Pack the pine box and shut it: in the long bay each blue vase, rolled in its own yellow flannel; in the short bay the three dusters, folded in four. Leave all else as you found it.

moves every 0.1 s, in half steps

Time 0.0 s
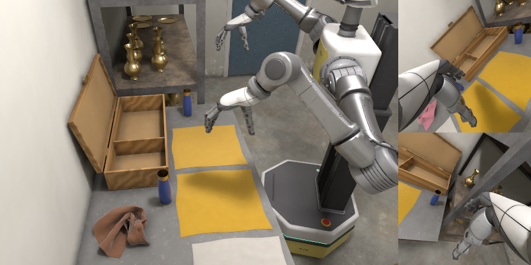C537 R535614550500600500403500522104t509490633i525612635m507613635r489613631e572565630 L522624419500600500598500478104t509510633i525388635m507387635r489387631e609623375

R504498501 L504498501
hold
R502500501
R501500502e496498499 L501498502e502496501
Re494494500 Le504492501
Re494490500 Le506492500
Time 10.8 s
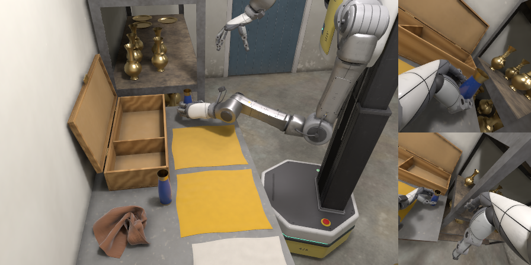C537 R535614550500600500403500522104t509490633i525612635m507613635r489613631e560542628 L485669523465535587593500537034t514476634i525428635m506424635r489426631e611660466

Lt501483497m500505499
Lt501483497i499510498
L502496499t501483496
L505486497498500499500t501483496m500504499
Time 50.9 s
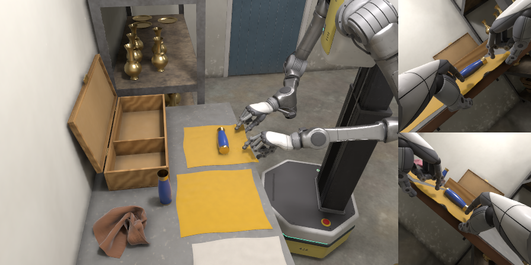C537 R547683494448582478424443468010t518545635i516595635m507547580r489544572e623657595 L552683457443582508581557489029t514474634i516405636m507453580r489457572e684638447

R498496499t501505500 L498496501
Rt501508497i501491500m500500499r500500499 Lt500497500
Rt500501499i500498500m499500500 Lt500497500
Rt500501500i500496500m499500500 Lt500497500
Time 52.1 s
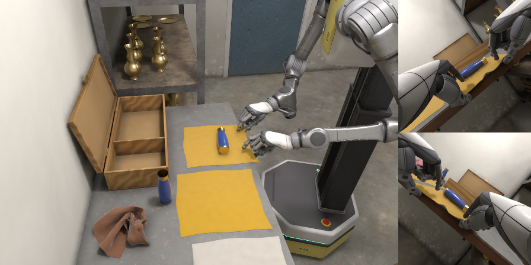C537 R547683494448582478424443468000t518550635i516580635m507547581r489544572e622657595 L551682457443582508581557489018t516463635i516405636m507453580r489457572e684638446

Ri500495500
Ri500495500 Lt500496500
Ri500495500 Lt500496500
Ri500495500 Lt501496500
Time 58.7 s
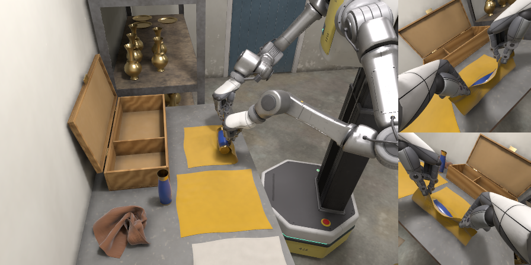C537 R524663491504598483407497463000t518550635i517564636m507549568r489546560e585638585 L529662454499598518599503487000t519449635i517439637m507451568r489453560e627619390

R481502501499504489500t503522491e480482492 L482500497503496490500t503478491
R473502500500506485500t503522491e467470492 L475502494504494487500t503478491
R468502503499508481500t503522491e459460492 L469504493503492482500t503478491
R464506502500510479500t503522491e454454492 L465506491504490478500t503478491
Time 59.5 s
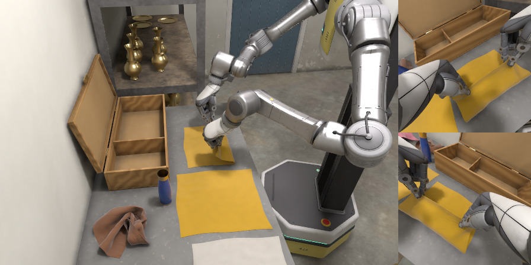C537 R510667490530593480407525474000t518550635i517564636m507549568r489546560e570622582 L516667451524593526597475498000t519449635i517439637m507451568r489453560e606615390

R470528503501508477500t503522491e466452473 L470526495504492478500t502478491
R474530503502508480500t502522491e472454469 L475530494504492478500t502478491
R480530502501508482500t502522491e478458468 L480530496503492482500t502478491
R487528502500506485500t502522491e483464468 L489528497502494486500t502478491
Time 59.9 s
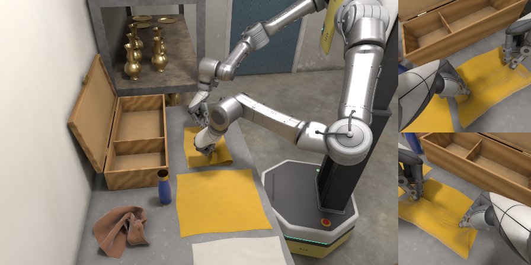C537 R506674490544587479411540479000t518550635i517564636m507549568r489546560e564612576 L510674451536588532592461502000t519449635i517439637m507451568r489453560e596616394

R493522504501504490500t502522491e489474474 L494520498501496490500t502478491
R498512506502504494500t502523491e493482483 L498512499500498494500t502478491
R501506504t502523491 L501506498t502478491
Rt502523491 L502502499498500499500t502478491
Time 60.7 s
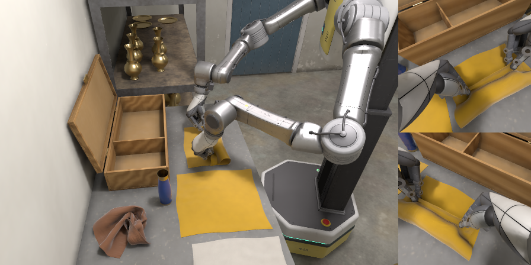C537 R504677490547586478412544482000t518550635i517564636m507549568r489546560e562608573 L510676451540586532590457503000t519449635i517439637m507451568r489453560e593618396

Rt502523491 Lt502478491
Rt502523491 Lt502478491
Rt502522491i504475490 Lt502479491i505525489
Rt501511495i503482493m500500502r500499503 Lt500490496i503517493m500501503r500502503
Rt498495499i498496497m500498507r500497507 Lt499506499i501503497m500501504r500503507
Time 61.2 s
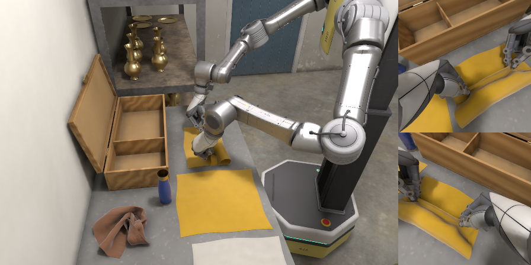C537 R504677490547586478412543482000t519553634i526562636m507549568r489546560e562608573 L510676450540586532590457503000t519449635i517438637m507451569r489453560e593618396

Rt497482501i491505499m500496509r500498507 Lt497520501i500494499m500504508r500503510
Rt498484500i496507500m500498509r500499506 Lt497516499i499493499m500501508r500502508
Rt498485499i498507501m500498504r500500506 Lt498515499i499493500
Rt499494499i499503500m500500503 Lt499505499i499497500m500499504r500500502
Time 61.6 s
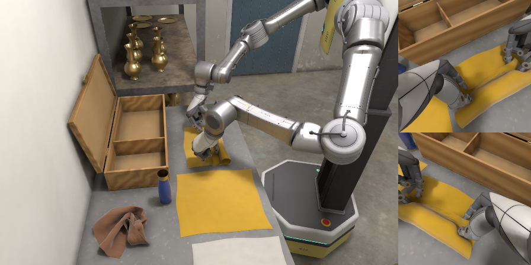C537 R505677490547586479412543482008t516533634i516568636m507546578r489544570e562608573 L510676450540586532590457503009t516467634i517432635m507453578r489457571e593618396

Rt500498500m500501502 Lt500501500
Rt500501500
hold
Rt500501500
Rt500504499i500497499r500500499
Rt500508498i501493498m500500497r500500497
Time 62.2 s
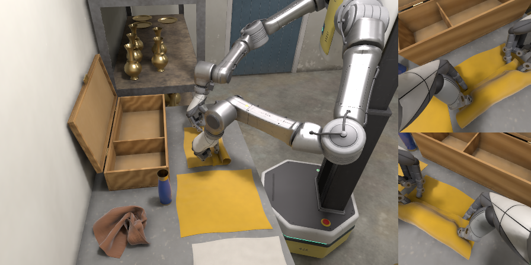C537 R505677490547586479412543482008t516534634i516568635m507547580r489544572e562608573 L510676450540586532590457503008t516467634i516432635m507453580r489457571e593618396

R503494503t501509498i502491498 L504496501
R503488503499500502500t500507498i501493498m500500496r500500497 L504490501499500502500
R503480503500498506500t500504499m500500497r500500497e490484514 L504482499498500506500
R506468506499498510500t498492502i498508502m499500502r500500503e483476528 L506472495498500508500
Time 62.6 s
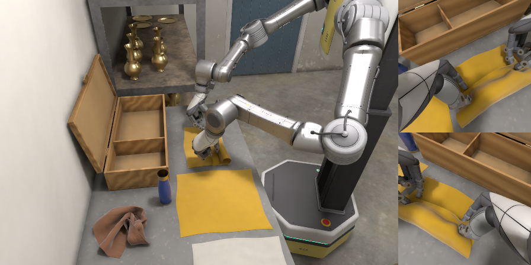C537 R505675490545587479411542481000t517542632i518559633m507547576r489544568e561607575 L510675450538587532591459504008t516467634i516432635m507453580r489457571e594617395

R506474508m500499504e489482522 L505478497498500506500
R505488506499500502500
Rm500500502r500500501
hold
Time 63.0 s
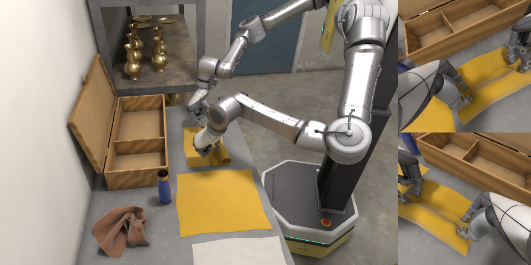C537 R505672491542588479410539481007t516534634i517567635m507546580r489544572e560605579 L510672450536588531592461504008t516467634i516432635m507453580r489457571e595616394

hold
hold
R498502501499500504500 L504492501499500502500
R492510500500500508500e498494493 L504486501499500504500
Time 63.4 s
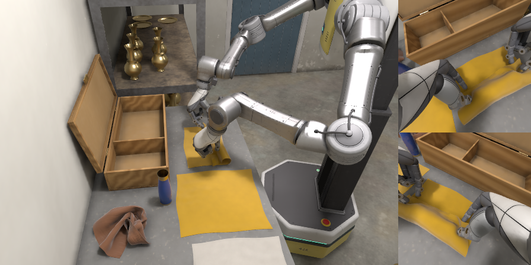C537 R505672491542588479410539481007t516534634i516568635m507547580r489544571e560605579 L510672450536588531592461504008t516467634i516432635m507453580r489457571e595616394

R482516499499498516500e495488494 L504478499498500508500
R473514500497496524500e496490501 L507470498497502511500
R471506506496496528500e499500510 L510466501495502515500
R474494511495496530500e504508522 L514466502495502517500
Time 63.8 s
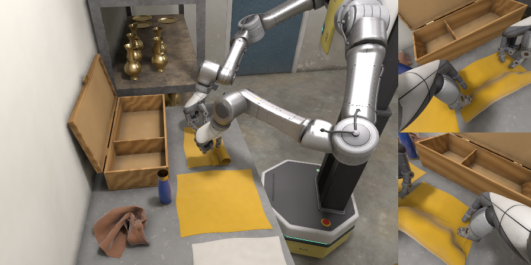C537 R498676491528593478405524478007t516534634i516568635m507547580r489544571e559604580 L511667449529591528595469504008t516467634i516432635m507453580r489457571e599614391

R482470519496494528500e499500537 L515470505494502519500
R492446527497492522500 L517474507494500521500
R506440535499494516500 L519476508494500521500
R520446537501496511500 L520478508494502519500
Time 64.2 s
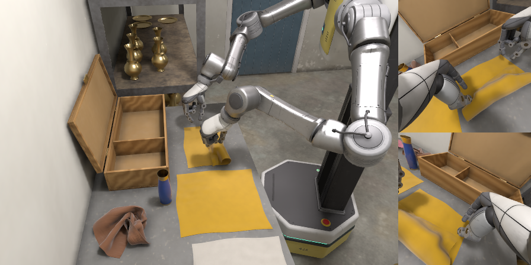C537 R495667496513597478404507473007t516534634i516568635m507547580r489544571e558602591 L513661450515596524599484504008t516467634i516432635m507453580r489457571e606615390

R532452539503496509500 L520482510492502519500
R538456541503496509500 L520484510492500520500
R542462542502496509500 L520486510492500520500
R544468542502496507500 L519488512492500520500
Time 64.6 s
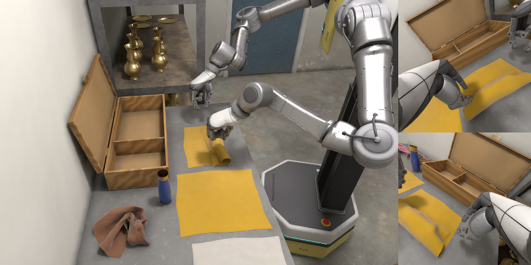C537 R502658504506598479404499471007t516534634i516568635m507547580r489544571e559601604 L516658451500598518600499504008t516467634i516432635m507453580r489457571e613618391

R545474543503498505500e509492553 L519492512492500519500
R546476541501498504500e512492552 L519494512492500519500
R550480540500496506500e515496553 L519498514492500520500
R553482539500496506500 L519500514490498520500
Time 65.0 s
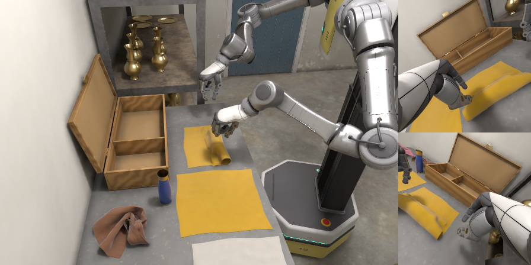C537 R511653513501598480405494469007t516534634i516568635m507547580r489544571e562600616 L519657454486598512599514504008t516467634i516432635m507453580r489457571e621624394

R551488538501498504500 L519500514490498518500
R546492533501498502500 L515498513493500515500
R535496523501498502500 L510500509497500511500
R521498513 L507500504
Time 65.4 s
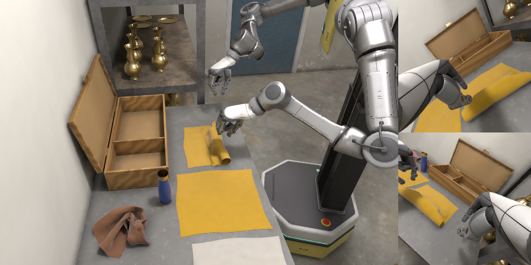C537 R520651519498598480406491467007t516534634i516568635m507547580r489544571e566601625 L522657456475597507597525504008t516467634i516432635m507453580r489457571e627630399

R510500507 L506500502499500502500
hold
hold
hold
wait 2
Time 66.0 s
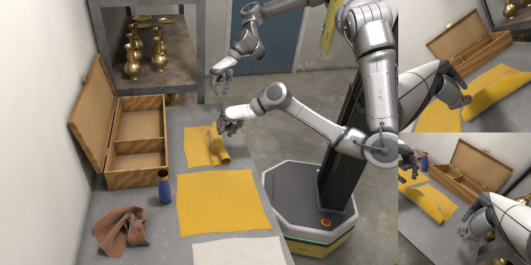C537 R521651520498598481406491467007t516534634i516568635m507547580r489544571e567602626 L522657456474596506597526504008t516467634i516432635m507453580r489457571e628630399

Lt500497500i500496501m500500501
Lt503484499i499479502m499500515r500501507
Lt508456488i501446493m497469550r498491536
Lt513439473i510425475m495412548r494446558
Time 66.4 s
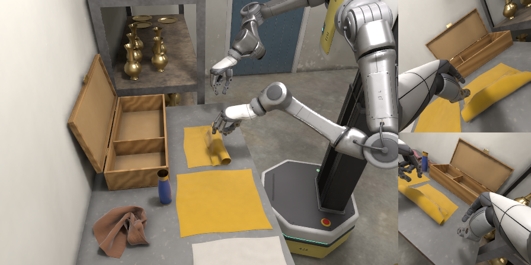C537 R521651520498598481406491467007t516534634i516568635m507547580r489544571e567602626 L522657456474596506597526504005t520440630i516396635m505443615r489456594e628630399

Lt511447471i509439471m496390517r492399535
Li510466476m501415486r493397498
Lt503489491i506488488
Lt501495495i504495494m502488490r500478483
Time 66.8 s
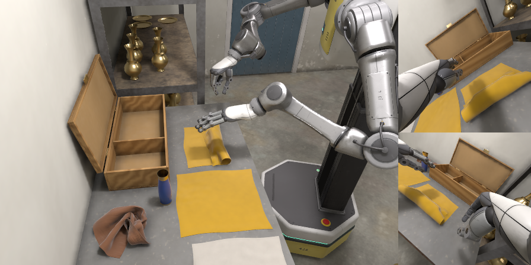C537 R521651520498598481406491467007t516534634i516568635m507547580r489544571e567602626 L522657456474596506597526504039t529399605i528347607m504341616r481347609e628630399

Lt501496496m501493493r500494494
Lt499503501m500495495
Lt499503501i500499500m500497497
Lt499505505i500500501
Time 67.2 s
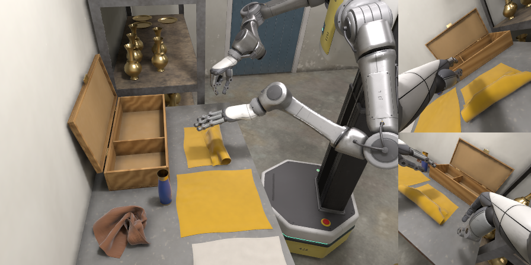C537 R521651520498598481406491467007t516534634i516568635m507547580r489544571e567602626 L522657456474596506597526504044t529400604i529345604m505335610r481344606e628630399

Lt496516515i500500501
Lt496517515
Lt496517513
Lt496517511i500499498
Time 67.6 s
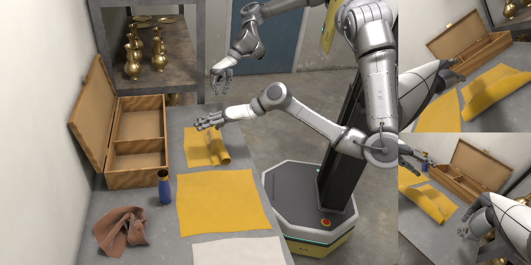C537 R521651520498598481406491467007t516534634i516568635m507547580r489544571e567602626 L522657456474596506597526504060t525416619i529345605m505335610r481344606e628630399

Lt497516509
Lt497516508i500499499
Lt496519507i500500501
Lt497517506
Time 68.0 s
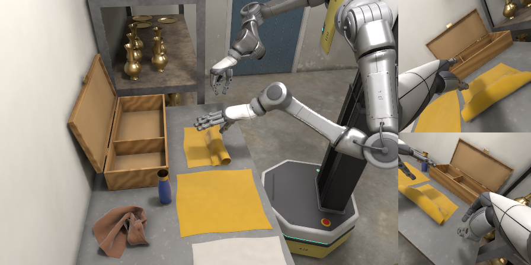C537 R521651520498598481406491467007t516534634i516568635m507547580r489544571e567602626 L522657456474596506597526504080t521435630i529344603m505335610r481344606e628630399

Lt497516505i500499499
Lt497517505i500498497
L505498506t496520504
L513498512498498499500t496523503i500498497
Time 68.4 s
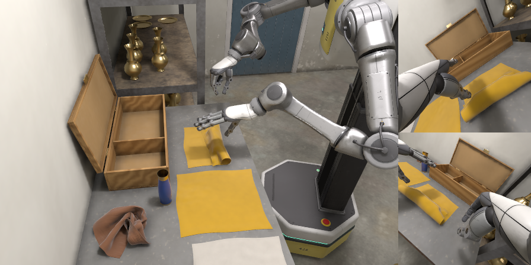C537 R521651520498598481406491467007t516534634i516568635m507547580r489544571e567602626 L523657456474596506597526504104t517460637i529344604m505335610r481344606e628630400

L524502524497498497500t496523502
L537508536497496495500t496523501i500497497
L547516546498494493500t496523499i500497497
L552522549496494493500t496523497
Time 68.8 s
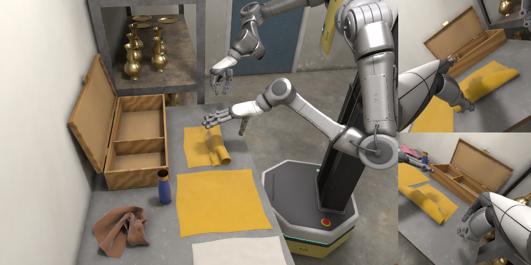C537 R521651520498598481406491467007t516534634i516568635m507547580r489544571e567602626 L531660464478597503597522507104t512488638i529342601m505335610r481344606e630636405

L550530549496494493500t497522496i500501501e509534540
L545536543495494490500t497523494i500500499e509530540
L540542535495494490500t497522493e513528541
L534544531497494491500t498518493i501497497e516524538
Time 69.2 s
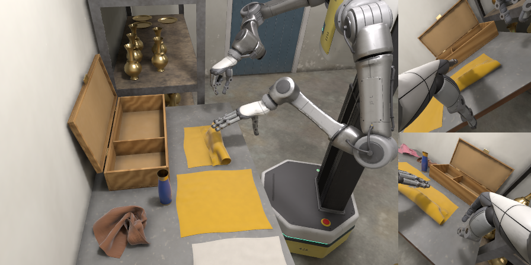C537 R521651520498598481406492467007t516534634i516568635m507547580r489544571e567601625 L540668472484599499598516511104t508516631i529344604m505335610r481344606e634642414

L530548524498496493500t498517493e517518528
L522548517i501497497e522510517
L516544509t499507496i500502502e520504510
L511530505t499507496e513502506
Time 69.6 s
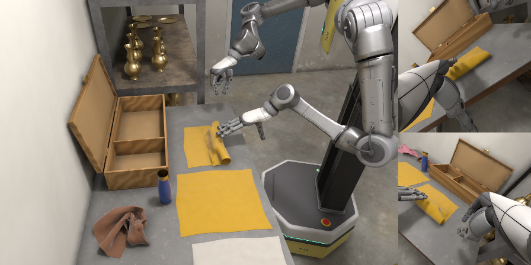C537 R521651520498598481406491467007t516534634i516568635m507547580r489544571e567602625 L544678475486599498598514512104t507527626i529344603m505335610r481344606e638645419

L505516504t499507496i500499499e505502504
Li500497497e499500502
Li500497497
L504498501i500498498
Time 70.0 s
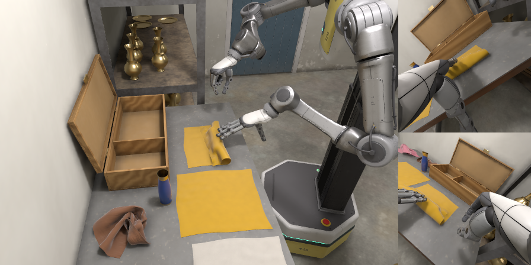C537 R521651520498598481406491467007t516534634i516568635m507547580r489544571e567602625 L544680476486599498598514512104t507528625i529343602m505335610r481344606e639645419

Li500500499
L502500501i500499498
L502502501i500502502
L502504501i500502503
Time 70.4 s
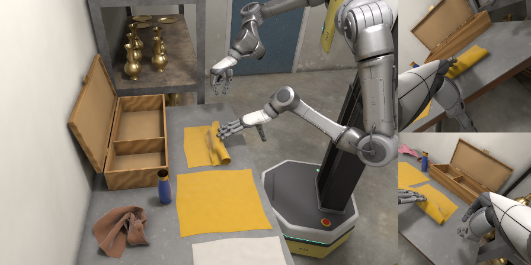C537 R521651520498598481406491467007t516534634i516568635m507547580r489544571e567602625 L544680476486599498598514512104t507529625i529343602m505335610r481344606e640645419

L502506501
hold
hold
hold
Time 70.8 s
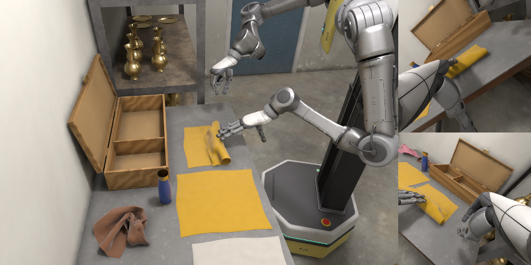C537 R521651520498598481406491467007t516534634i516568635m507547580r489544571e567602625 L544681476486599498598514512104t506529625i529345604m505333609r481344606e640645419

L494500500501498498500
L485500500501498496500
L484498499500500494500
L484496499
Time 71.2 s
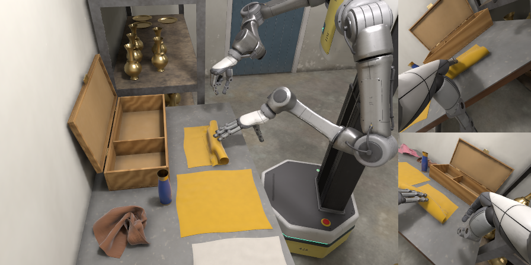C537 R521651520498598481406491467007t516534634i516568635m507547580r489544571e567602625 L542681475487599498598513513104t506529625i529345605m505332607r481344606e637646420

L485496500502500494500
L488496498502500494500
L486496498500500494500
L485496500500500494500
